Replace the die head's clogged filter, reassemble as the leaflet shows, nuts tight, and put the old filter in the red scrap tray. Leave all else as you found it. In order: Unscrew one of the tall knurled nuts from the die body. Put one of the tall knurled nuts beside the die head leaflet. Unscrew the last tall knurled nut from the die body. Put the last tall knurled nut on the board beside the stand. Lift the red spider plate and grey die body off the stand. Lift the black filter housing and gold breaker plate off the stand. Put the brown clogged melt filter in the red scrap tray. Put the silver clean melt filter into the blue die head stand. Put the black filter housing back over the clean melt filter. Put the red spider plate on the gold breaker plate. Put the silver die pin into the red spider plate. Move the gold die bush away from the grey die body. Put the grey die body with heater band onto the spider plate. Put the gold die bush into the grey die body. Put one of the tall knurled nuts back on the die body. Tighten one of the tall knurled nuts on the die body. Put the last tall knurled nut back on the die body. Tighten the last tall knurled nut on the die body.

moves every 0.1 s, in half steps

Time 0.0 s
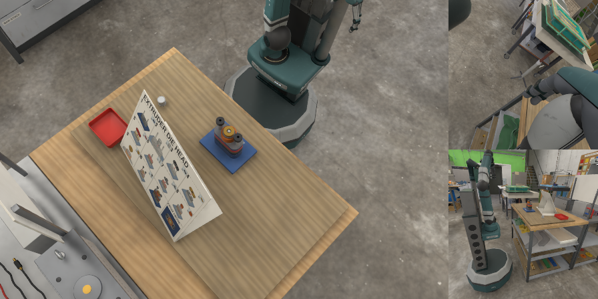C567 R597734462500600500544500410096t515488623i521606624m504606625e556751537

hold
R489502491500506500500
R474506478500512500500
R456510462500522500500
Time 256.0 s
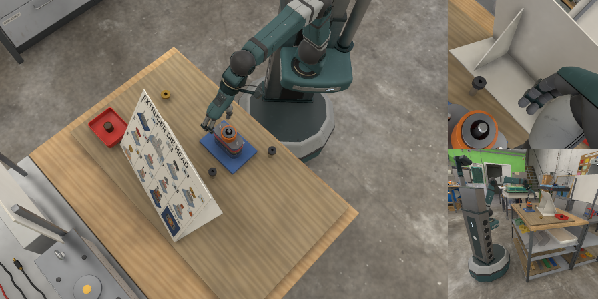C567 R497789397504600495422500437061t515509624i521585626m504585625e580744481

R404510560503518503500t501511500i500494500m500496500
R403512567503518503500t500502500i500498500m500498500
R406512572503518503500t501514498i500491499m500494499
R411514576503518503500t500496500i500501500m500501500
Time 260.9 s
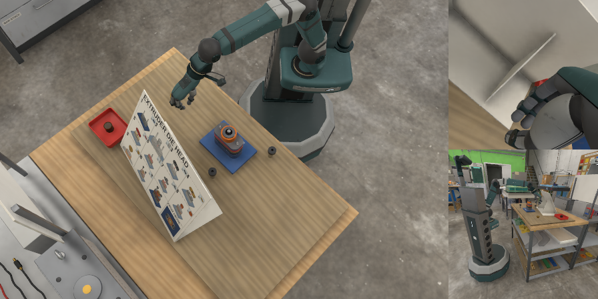C567 R470796418500600500414500448011t515533624i521559625m504561625e569747481

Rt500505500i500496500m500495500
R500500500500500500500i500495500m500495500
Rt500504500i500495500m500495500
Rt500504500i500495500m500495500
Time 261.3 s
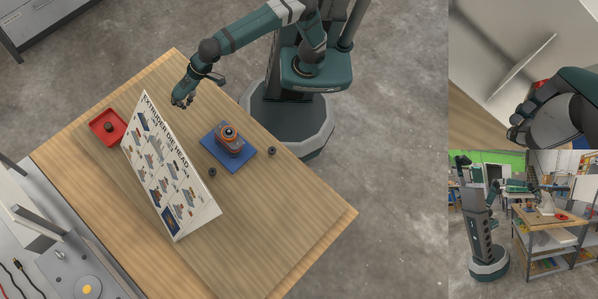C567 R470796418500600500414500448001t515538624i521553626m504555625e569747481

R498502506t500491500i500508500m500510500
R489510519500504500500t500478500i500525500m500521500
R478518534500508500500t500473500m500527500
R471526546500510500500i500522500m500520500
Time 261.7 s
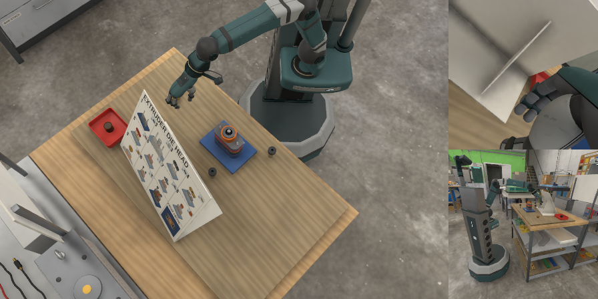C567 R467799423500600500412500452042t515518625i521574626m504576625e568747482

R470530553500512500500
R470532556500512500500
R472532557500512500500
R472534557500512500500
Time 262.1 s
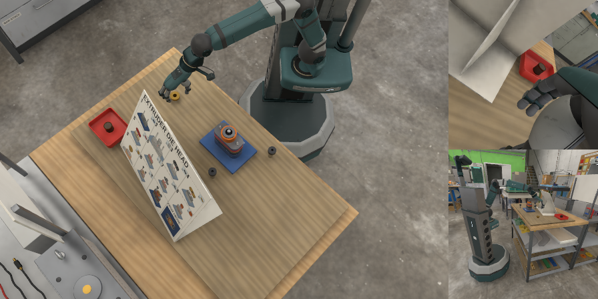C567 R461806434500600500408500460056t515511624i521582626m504583625e567747484

R476538556500512500500
R478544553500510500500
R483548544500508500500
R488546529500506500500
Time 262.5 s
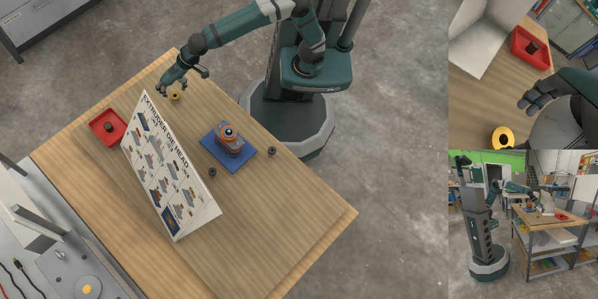C567 R457815443500600500406500466056t515511624i521582626m504583625e565747486

R494540516
R498522506
R499506502
hold
hold
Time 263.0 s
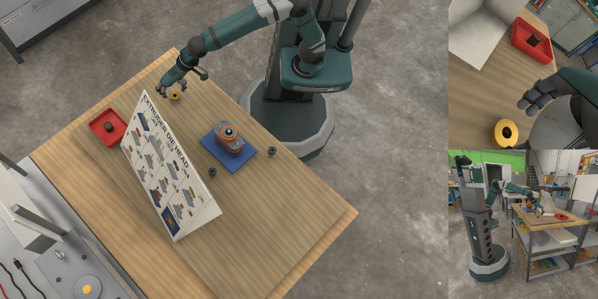C567 R456819445500600500406500467056t515511624i521582626m504583625e564748486

R500514500t500503500
R500528500t500509500i500496500m500497500
R500534500t500502500i500498500m500498500
R500530500t500509499i500494499m500496499
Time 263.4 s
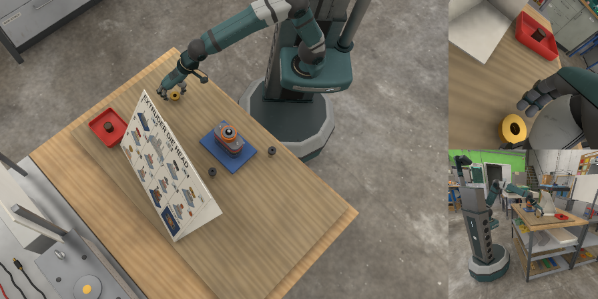C567 R456825445500600500406500467049t515516624i521580626m504581625e563748486

R500518500t500497500i500500499m500499500
Ri500501500
hold
hold
Rt500505500i500495500m500495500
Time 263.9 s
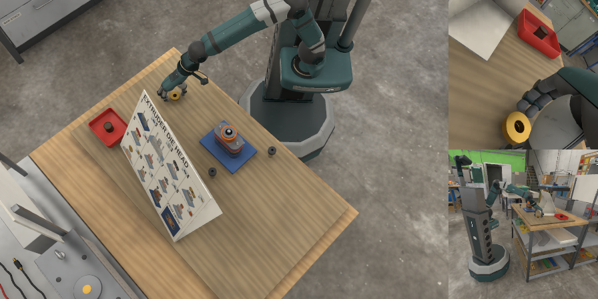C567 R456826445500600500406500467051t515514624i521580626m504580625e562748486

Rt500505500
Rt500505500i500495500m500495500
Rt500504500i500495500m500495500
Rt500504500i500495500m500495500
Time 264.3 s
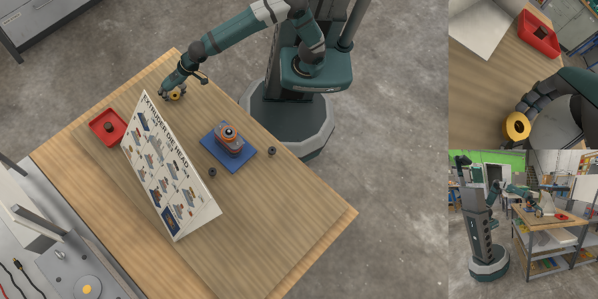C567 R456826445500600500406500467040t515519624i521574626m504574625e562748486

Rt500504500i500494500m500495500
Rt500501500i500494500m500495500
Rt500499500i500499500m500495500
Rm500498500
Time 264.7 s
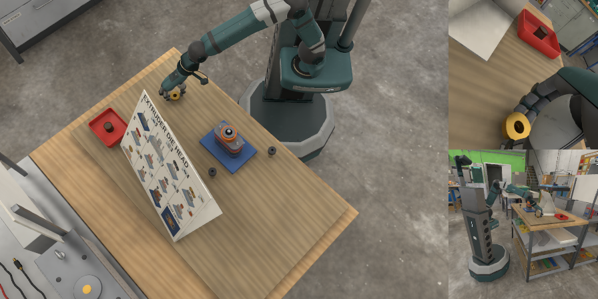C567 R456826445500600500406500467034t515519625i521570626m504568626e562748486

Rt500509498i500495498
Rt501517497i500490498m500498499
hold
Ri499490498m500496498
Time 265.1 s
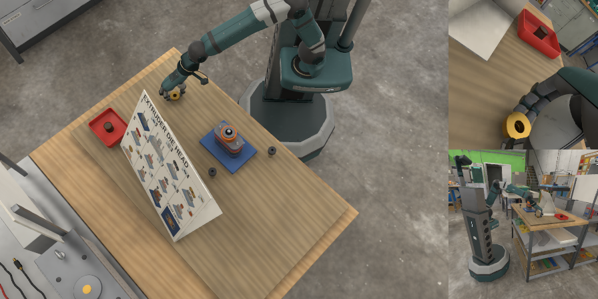C567 R456826445500600500406500467031t515522624i522569626m504569625e562748486

Rm501495498
Rt501515497i499489497
hold
hold
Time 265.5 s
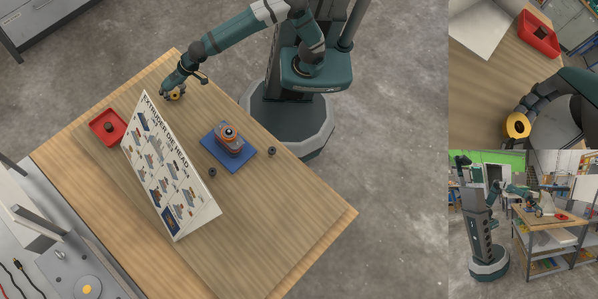C567 R456826445500600500406500467031t515522624i521569625m504568625e562748486

R500496500t502516496i499489497
R500490500t502517496
R500482500i499488497m500495498
R500478500
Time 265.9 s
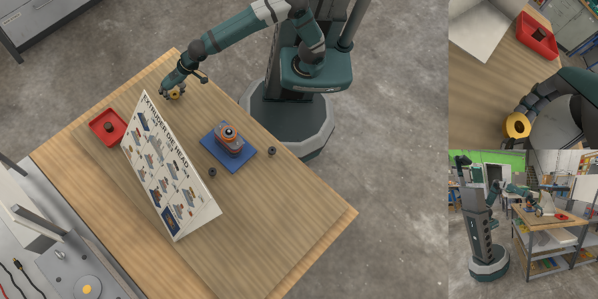C567 R456824445500600500406500467031t515522624i521569625m504568625e562748486

R500476500t502518496
R500478500t502520495i500486496m500494498
R502484501
hold
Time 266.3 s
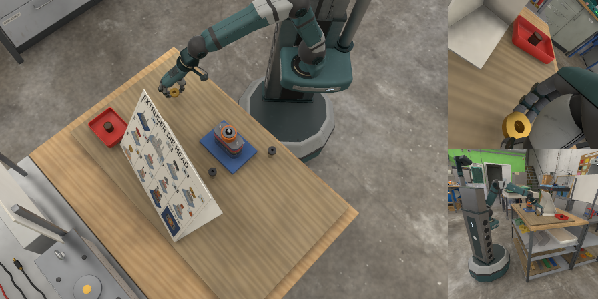C567 R456820445500600500406500467031t515522624i522568625m504568625e564748486

hold
hold
R510496495500498500500
R525490490500496500500
R541480483500494500500
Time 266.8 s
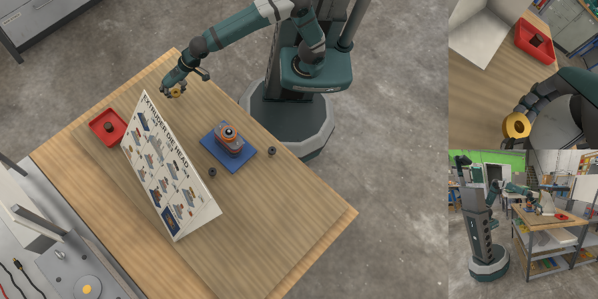C567 R459820444500600500406500466031t515522624i522568625m504568625e565747486

R555474476500492500500
R566468470498492499500
R571466466498490499500
R574464463500488497500
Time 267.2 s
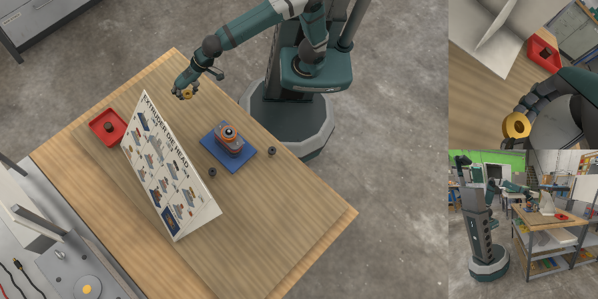C567 R472813438500600499408499460031t515522624i522568625m504568625e576743488

R574462460500488497500
R572460456498486499500
R570460452498486499500
R566458448498486499500
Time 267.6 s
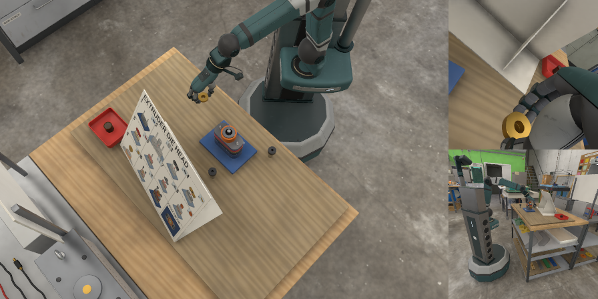C567 R487805430500600499413500451031t515522624i522568625m504568625e586741491

R561458444498484499500
R556458438498484499500
R552458431498484499500
R544462427500484497500
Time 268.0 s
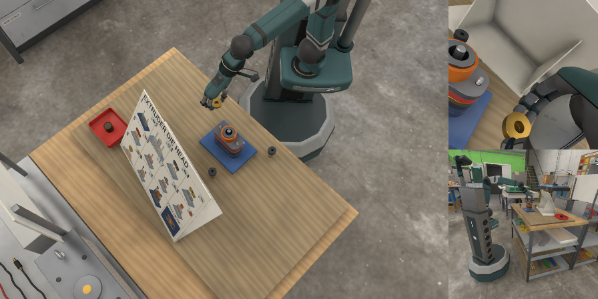C567 R498797418501600498419500442031t515522624i522568625m504568625e589741492

R538464422500484497500
R534466418498484499500
R529472417498486499500
R524480423498488499500
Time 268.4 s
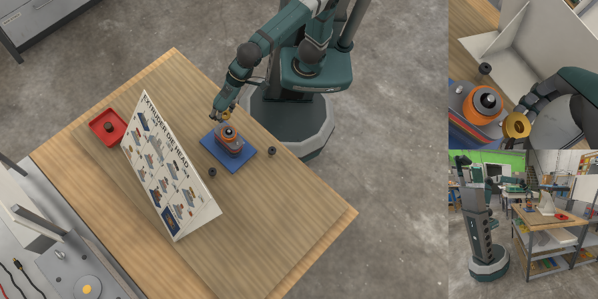C567 R505789402502600498426501433031t515522624i522568625m504568625e585742487

R518490433498490499500
R514500454497492500500
R508508472
R505508488t503520495
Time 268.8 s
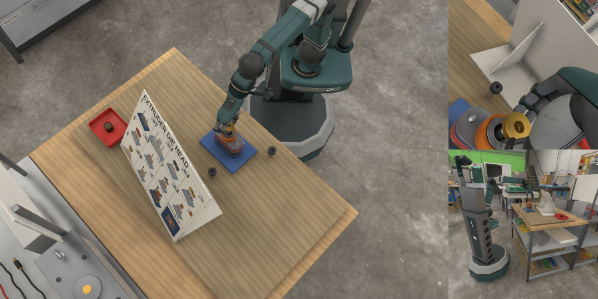C567 R507789392502600498430500429031t515522624i522568625m504568625e582743482

hold
hold
hold
R500504500
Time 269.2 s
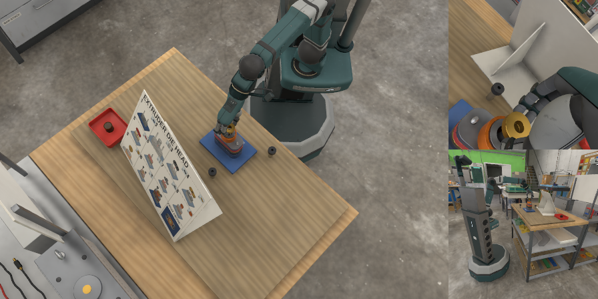C567 R508790391503600497430500429031t516522624i522568625m504568625e582743482

R500508500
R500510500
R500510500
R502510501
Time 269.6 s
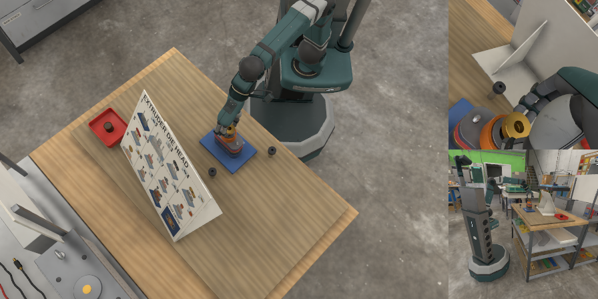C567 R508792391503600497430500429031t516522624i522568625m504568625e583743482

R500510503
R499508502
R498506499
hold
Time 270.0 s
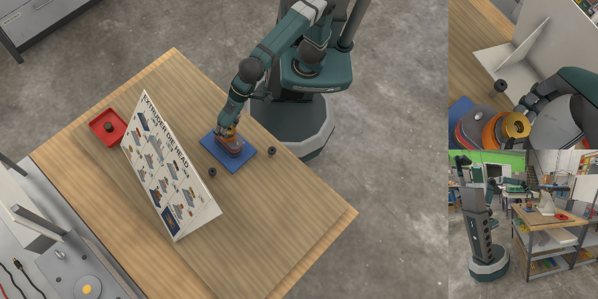C567 R508794391503600497430500429031t516522624i522568625m504568625e583743482

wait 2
R502500501
hold
R502502501
R500504500
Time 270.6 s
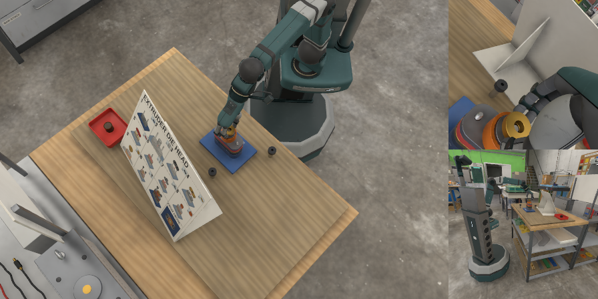C567 R508794391502600497430500429031t516523624i522568625m504568625e583743482

R500504500
hold
hold
R500500500
